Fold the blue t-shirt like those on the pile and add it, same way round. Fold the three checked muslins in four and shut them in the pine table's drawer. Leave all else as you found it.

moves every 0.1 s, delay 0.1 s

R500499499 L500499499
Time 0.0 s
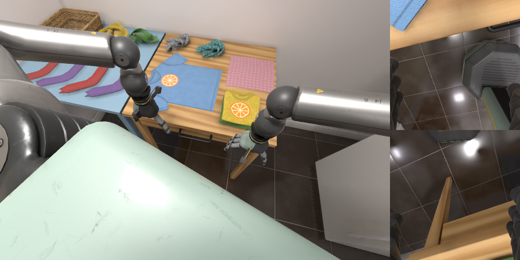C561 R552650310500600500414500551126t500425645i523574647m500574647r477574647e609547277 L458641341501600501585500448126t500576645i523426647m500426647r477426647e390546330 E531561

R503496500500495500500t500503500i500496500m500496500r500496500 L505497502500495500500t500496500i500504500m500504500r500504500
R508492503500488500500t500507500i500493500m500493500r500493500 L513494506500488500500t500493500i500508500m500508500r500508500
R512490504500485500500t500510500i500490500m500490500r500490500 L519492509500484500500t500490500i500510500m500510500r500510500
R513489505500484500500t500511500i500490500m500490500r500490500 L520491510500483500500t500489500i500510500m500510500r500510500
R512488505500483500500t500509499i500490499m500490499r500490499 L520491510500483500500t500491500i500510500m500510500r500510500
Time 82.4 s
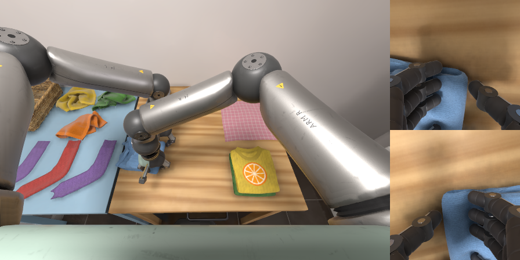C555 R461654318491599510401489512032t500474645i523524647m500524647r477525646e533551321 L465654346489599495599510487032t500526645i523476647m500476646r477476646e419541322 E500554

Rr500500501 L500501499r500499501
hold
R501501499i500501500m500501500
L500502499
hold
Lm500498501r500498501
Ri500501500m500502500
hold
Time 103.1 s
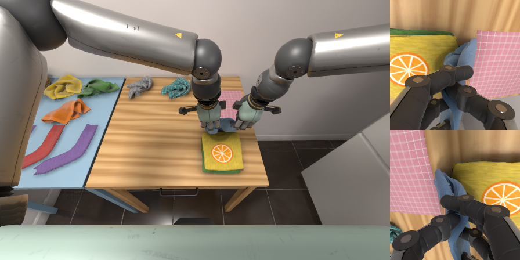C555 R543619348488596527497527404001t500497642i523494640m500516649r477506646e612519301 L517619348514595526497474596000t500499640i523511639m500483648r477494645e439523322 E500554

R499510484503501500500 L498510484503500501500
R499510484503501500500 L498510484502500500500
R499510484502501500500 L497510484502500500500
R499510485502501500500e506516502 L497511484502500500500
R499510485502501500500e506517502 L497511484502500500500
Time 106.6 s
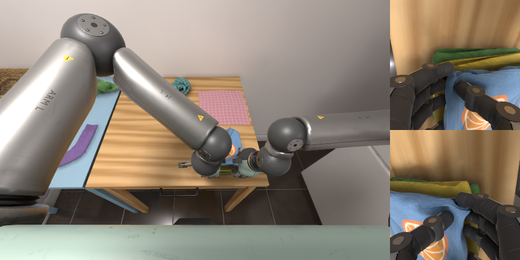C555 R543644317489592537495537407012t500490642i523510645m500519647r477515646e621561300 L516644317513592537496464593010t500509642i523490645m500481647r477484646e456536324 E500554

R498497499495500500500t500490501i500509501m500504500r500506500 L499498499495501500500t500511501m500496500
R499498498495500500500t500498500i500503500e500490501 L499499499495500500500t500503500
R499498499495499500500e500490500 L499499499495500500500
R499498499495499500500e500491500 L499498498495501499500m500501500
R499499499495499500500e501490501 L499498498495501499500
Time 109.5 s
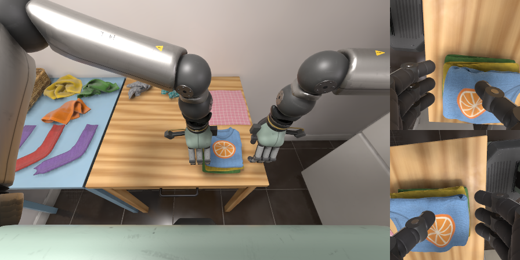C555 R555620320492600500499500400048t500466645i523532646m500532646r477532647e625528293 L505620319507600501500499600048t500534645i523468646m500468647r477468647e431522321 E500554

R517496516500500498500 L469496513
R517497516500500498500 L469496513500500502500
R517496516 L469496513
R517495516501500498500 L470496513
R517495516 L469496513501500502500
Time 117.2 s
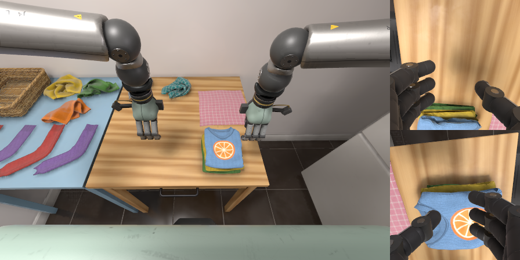C555 R553618338500600500499500400034t500474645i523525647m500525646r477525647e612522304 L464615338500600500501500600048t500534645i523468646m500468647r477468647e402518309 E500554

R530495505
R530495505
R529495505e514499486
R529495504e512499487
R527495504e510500489
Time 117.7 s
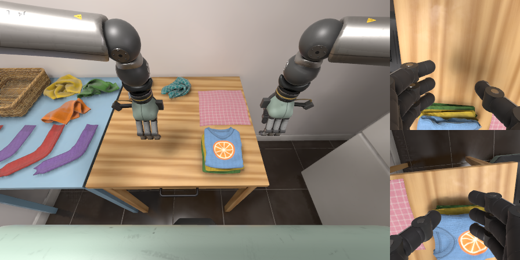C555 R569616341500600500499500400034t500474645i523525647m500525646r477525647e621523295 L464615338500600500501500600048t500534645i523468646m500468647r477468647e401518309 E500554

R517497502
hold
hold
hold
hold
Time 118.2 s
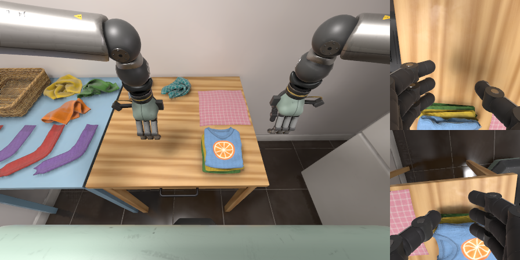C555 R575615342500600500499500400034t500474645i523525647m500525646r477525647e624523292 L464615338500600500501500600048t500534645i523468646m500468647r477468647e401518309 E500554

hold
R499499498
hold
R498499499
hold
hold
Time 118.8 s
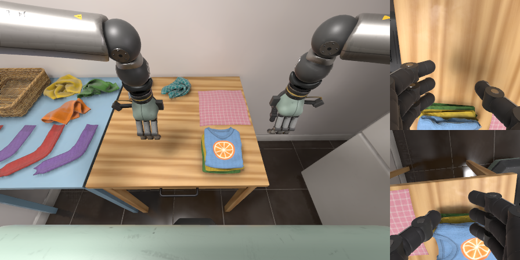C555 R575615342500600500499500400034t500474645i523525647m500525646r477525647e624523292 L464615338500600500501500600048t500534645i523468646m500468647r477468647e401518309 E500554

R500499499
B493501500
B482501500
B469502500
B458503500
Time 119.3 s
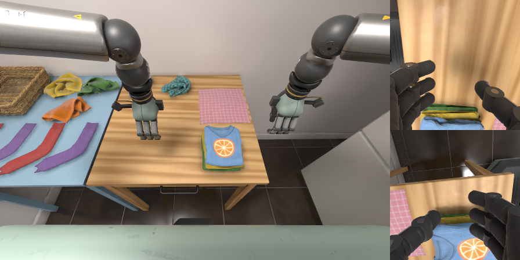C555 R575615341500600499499499400034t500474645i523525647m500525646r477525647e624523291 L464615337500600499501501600048t500534645i523468646m500468647r477468647e401518308 E500554

B449505499
B442505499
B438505499
B438505500
B440505500
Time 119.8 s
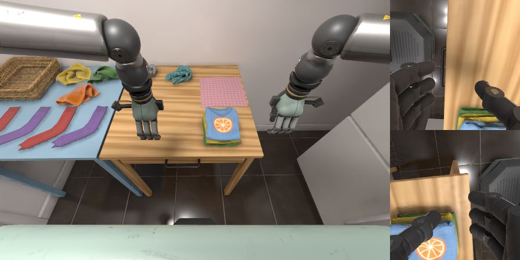C555 R575615342500600500499500400034t500474645i523525647m500525646r477525647e624523292 L464614338500600500501500600048t500534645i523468646m500468647r477468647e401518309 E500554

B445504500
B451504499
B461503499
B471503500
B483502500
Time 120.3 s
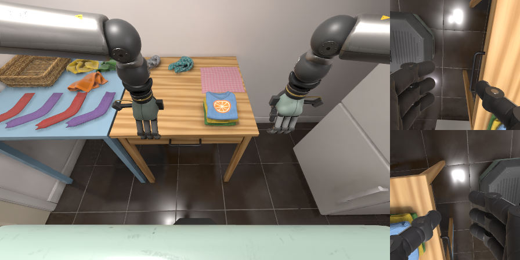C554 R575615343500600500499500400034t500474645i523525647m500525646r477525647e624523295 L464614339500600500501500600048t500534645i523468646m500468647r477468647e402519312 E500554

hold
hold
hold
hold
hold
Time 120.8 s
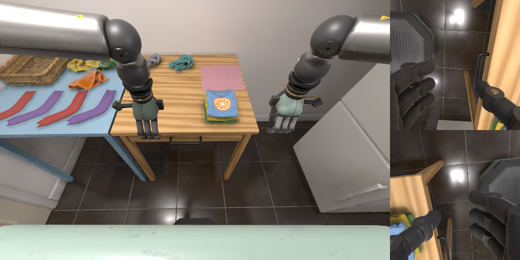C555 R575615342500600499499499400034t500474645i523525647m500525646r477525647e623523291 L464615338499600499501501600048t500534645i523468646m500468647r477468647e401518308 E500554

hold
hold
hold
hold
hold
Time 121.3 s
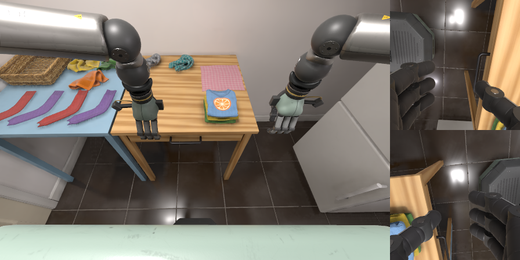C555 R575615342500600500499500400034t500474645i523525647m500525646r477525647e624523292 L464615338500600500501500600048t500534645i523468646m500468647r477468647e401518309 E500554

L505510501505503499500t500497500i500502500m500503500r500503500
L511520504511506498500t500495500i500505500m500505500r500505500
L513525505513508498500t500495500m500505500
L513524506513508498500t500495500i500504500m500506500r500505500
L512524505512508498500t500494500i500504500m500505500r500505500
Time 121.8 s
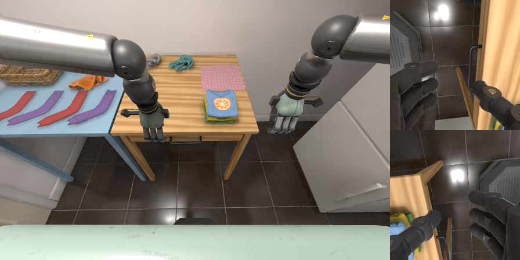C555 R575615342500600500499500400034t500474645i523525647m500525646r477525647e624523292 L469623341502599515510485598040t500530645i523472646m500472647r477472647e402522311 E500554

L512524505512507498500i500504500r500505500
L512524505513507498500t500497499i500501500r500501500
L512525505513507498500t500491497i500504499m500505498r500504499e509519509
L511526502513505498500t500499500i500502500m500501500r500501500e507519508
L509527499514502497500
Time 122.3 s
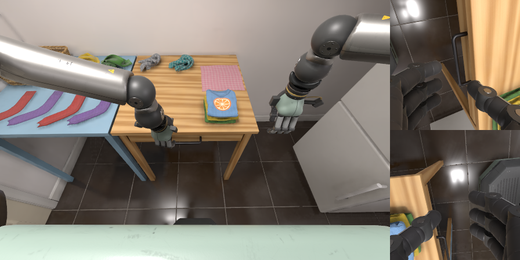C555 R575615342500600500499500400034t500474645i523525647m500525646r477525647e624523292 L476637345509593536522462590027t500522644i523476646m500478646r477477646e406532316 E500554

L508526497515501496500
L508526497515500496500
L508526497514500496500
L509527497514500496500e496543499
L509526497514500496500
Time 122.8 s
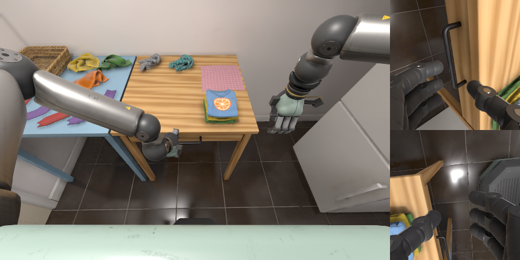C555 R575615342500600500499500400034t500474645i523525647m500525646r477525647e624523292 L482652345515579559519439577029t500524645i523477646m500477647r477477646e409548320 E500554

L507525497513500496500
L505520500511500497500
L503513504508500498500e529497510
L504510506506501499500e514509503
L505512505505501498500e495526495
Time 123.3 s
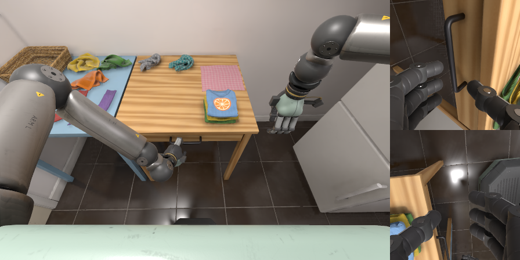C555 R575615342500600500499500400034t500474645i523525647m500525646r477525647e623523292 L485663345518565574516424563029t500524645i523477646m500477647r477477646e417557322 E500554

L503514506506500497500e486542488
L502517512508500498500e492547486
L502519517509501498500e503542488
L503512512506501498500e506524494
L502504504e503509498
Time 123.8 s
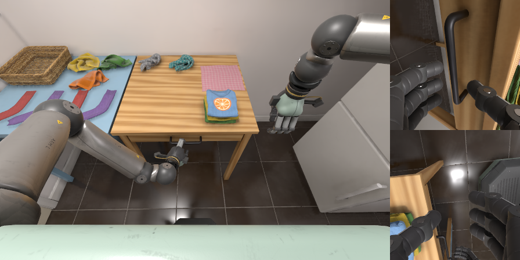C555 R575615342500600500499500400034t500474645i523525647m500525646r477525647e624523292 L487672352520556581514417554029t500524645i523477646m500477647r477477646e415578317 E500554

Le501501500
hold
hold
hold
L500501501e496505497
L500502502e494509494
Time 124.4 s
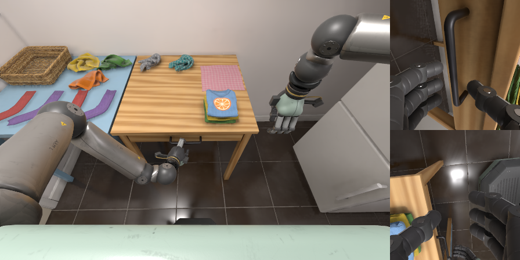C555 R575615342500600500499500400034t500474645i523525647m500525646r477525647e624523292 L487673352520555581513416553029t500524645i523477646m500477647r477477646e416579317 E500554

L500503502e494509494
L500504502e495509494
L500504502e495509494
L500503503e495509494
L500503503e495509494
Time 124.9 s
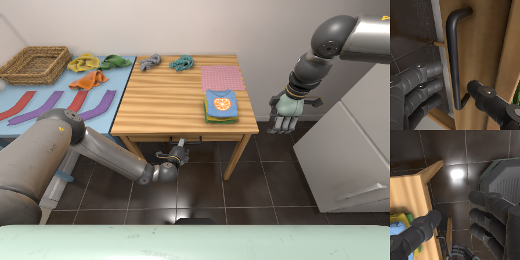C555 R575615342500600500499500400034t500474645i523525647m500525646r477525647e624523292 L487675354520555581513416553029t500524645i523477646m500477647r477477646e414584314 E500554

L500503503e496509494
L500503502e497510494
L501502503501500499500e497508495
L501503503e497508495
L500502504500500500500e496507494
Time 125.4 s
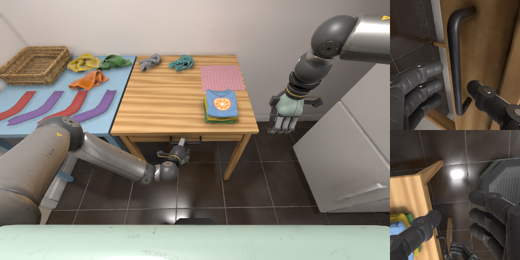C555 R575615342500600500499500400034t500474645i523525647m500525646r477525647e624523292 L488677356520554581513416553029t500524645i523477646m500477647r477477646e412588311 E500554

L500502503e496507494
L501502503e497507495
L501502503e497507495
L500502503e498507495
L500502504e498507495
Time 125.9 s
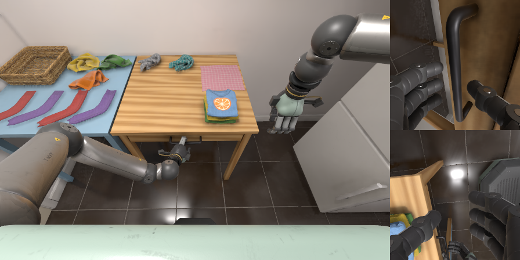C555 R575615342500600500499500400034t500474645i523525647m500525646r477525647e624523292 L488678359520554581513416553029t500524645i523477646m500477647r477477646e410591308 E500554

L500502503e498506495
hold
hold
hold
Lt500497500i500502500m500503500r500503500
Lt500495500i500504500m500505500r500505500
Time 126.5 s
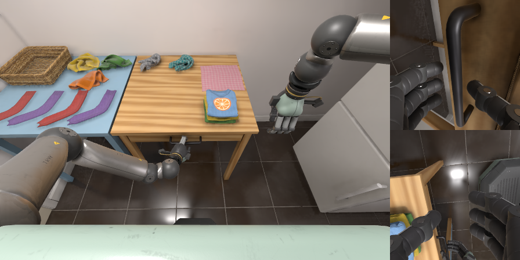C555 R575615342500600500499500400034t500474645i523525647m500525646r477525647e624523292 L489680360520554581513416553029t500524645i523477646m500477647r477477646e409594307 E500554

Lt500495500m500505500
Lt500495500i500504500m500505500r500505500
Lt500495500i500504500m500505500r500505500
Lt500495500i500504500m500505500r500505500
Lt500495500i500504500m500505500r500505500
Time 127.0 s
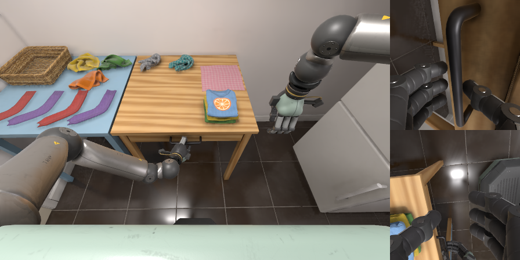C555 R575615342500600500499500400034t500474645i523525647m500525646r477525647e624523292 L489680360520554581513416553015t500517645i523483646m500484647r477484647e409593307 E500554

Lt500498500i500504500m500506500r500505500
Lt500501500i500504500m500506500r500505500
Lt500501500i500504500m500506500r500505500
Li500504500m500506500r500505500
Li500504501r500505500
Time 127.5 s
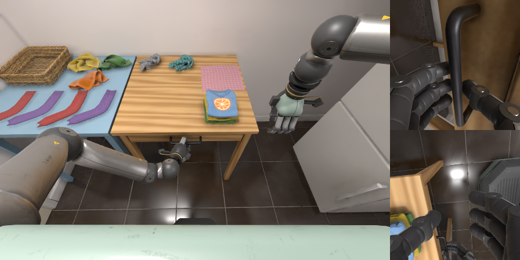C555 R575615342500600500499500400034t500474645i523525647m500525646r477525647e624523292 L489680360520554581513416553007t500517645i523488646m500492647r477491647e409593307 E500554

L500499499i500504501r500504500
Li500505500
Lt500495498i500502499m500503498r500502499
Lt500484493i500507496m500509496r500508496
Lt500474487i500511494m500515493r500513493
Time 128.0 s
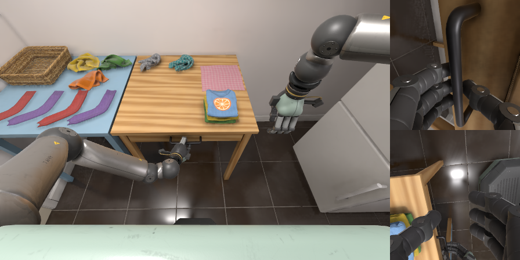C555 R575615342500600500499500400034t500474645i523525647m500525646r477525647e624523292 L489680360520554581513416553003t500516645i523494646m500495647r477495647e409593307 E500554

Lt500472485i500513494m500517492r500515492
Li500510495r500517491
Lm500515492r500517491
Li500506497r500517491
hold
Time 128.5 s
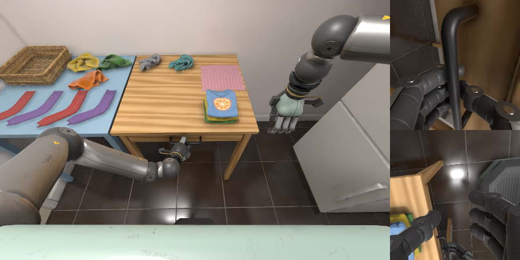C555 R575615342500600500499500400034t500474645i523525647m500525646r477525647e624523291 L489680361520554582513416553000t500508642i523501643m500498646r477497646e409593306 E500554

hold
hold
Lr500517491
hold
hold
Li500506498
Lt500479488
hold
Li500506497m500516492r500518490
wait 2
L500498490t500477486i500507496r500514493
L500498484
L500498478r500515492
L500498475
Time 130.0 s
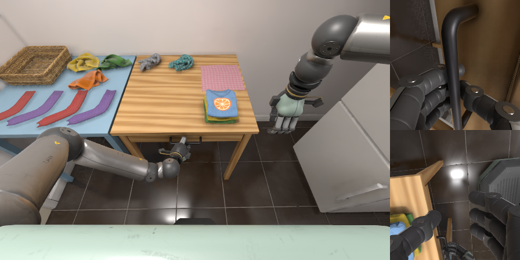C555 R575615342500600500499500400034t500474645i523525647m500525646r477525647e624523291 L489680360520554582513416552000t500508643i523502643m500499646r477498646e410594306 E500554

L500498475
L500498475
L500498475
L500498476
L499498476
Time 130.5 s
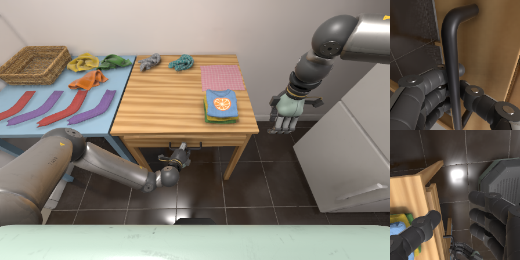C555 R575615342500600500499500400034t500474645i523525647m500525646r477525647e624523291 L489680352520554582513416552000t500508643i523502643m500499646r477498646e411595306 E500554

L499498476
L499498475
L499498475
L499498475
L499498476
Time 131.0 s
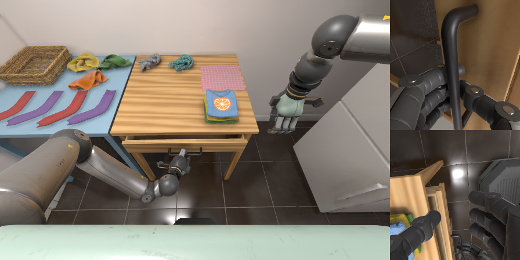C555 R575615342500600500499500400034t500474645i523525647m500525646r477525647e624523291 L489680343520554582513416553000t500508643i523502643m500499646r477498646e415596306 E500554

L499498476
L499498476
L499498476
L499498476
L498498478
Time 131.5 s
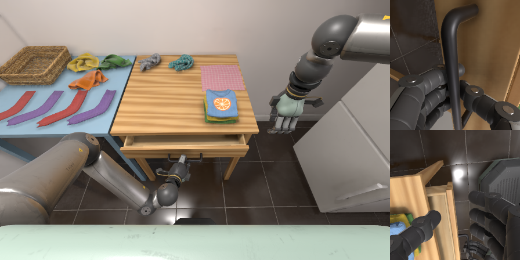C555 R575615342500600500499500400034t500474645i523525647m500525646r477525647e624523291 L489680336520554582513416553000t500508643i523502643m500499646r477498646e419600306 E500554

L498498484
hold
hold
Le495503496
L498498489498500499500
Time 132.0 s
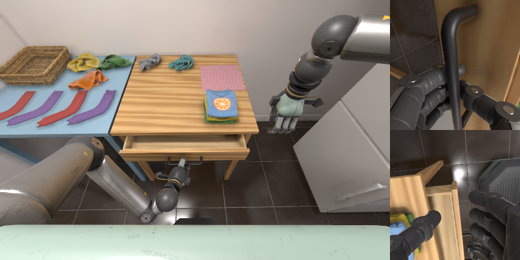C555 R575615342500600500499500400034t500474645i523525647m500525646r477525647e624523291 L489680332520554582513416552000t500508643i523502643m500499646r477498646e421602305 E500554

L498498486496500500500e489500497
L498498485495500500500e486498497
L498498485494500499500e485497497
L498498486494500499500e484496497
L498498486494501500500e483497495
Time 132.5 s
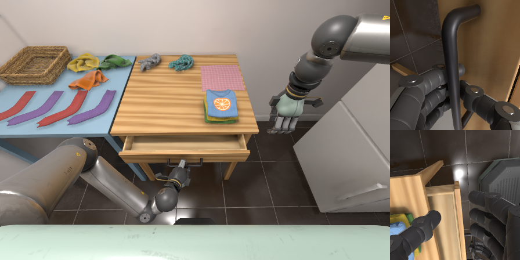C555 R575615342500600500499500400034t500474645i523525647m500525646r477525647e624523291 L489680329520559578513420558000t500508643i523502643m500499646r477498646e416602303 E500554

L498498486494501500500e483497494
L498497485495501500500e485499494
L498497485496500500500e489501494
L498497485496500499500e491501494
L498497485e492501494
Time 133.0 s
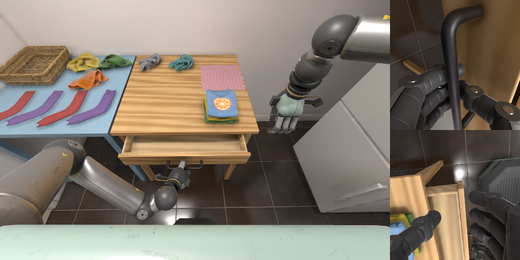C555 R575615342500600500499500400034t500474645i523525647m500525646r477525647e624523291 L489680326520566572513425565000t500508643i523502643m500498647r477498646e409601300 E500554

L498497485498501500500e495502495
L498497485e497503496
L498497486e498504496
L498498486499500499500
L498498485498500499500
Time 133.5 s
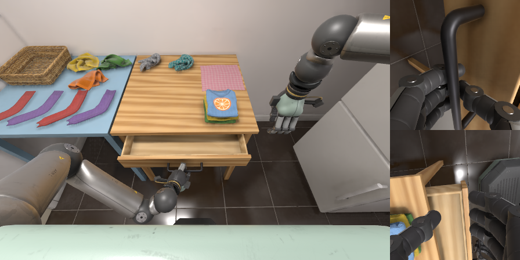C555 R575615342500600500499500400034t500474645i523525647m500525646r477525647e624523291 L489680324520568571513427567000t500508643i523502643m500498647r477498646e407602298 E500554

L498497485
L498497485e499504496
L498497485499500500500e499506494
L498497485e499505495
L498497485499500500500e499504497
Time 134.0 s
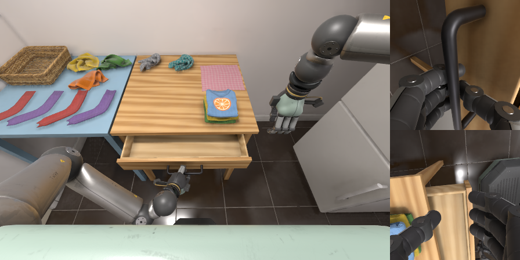C555 R575615342500600500499500400034t500474645i523525647m500525646r477525647e624523291 L489680320520569570513428568000t500508643i523502643m500498647r477498646e407604296 E500554

L498497485e498504497
L498497486499500500500e498504496
L498497486
L498497485498500499500
L498497485e496503495
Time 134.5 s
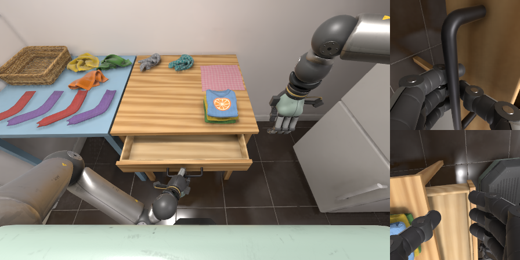C555 R575615342500600500499500400034t500474645i523525647m500525646r477525647e624523291 L489680317520570569513429569000t500508643i523502643m500498647r477498646e408607295 E500554

L498497486499501500500e498505494
L498497485e499505495
L498497485499500500500e499504495
L498497485e499505495
L498497486499500499500e498504495
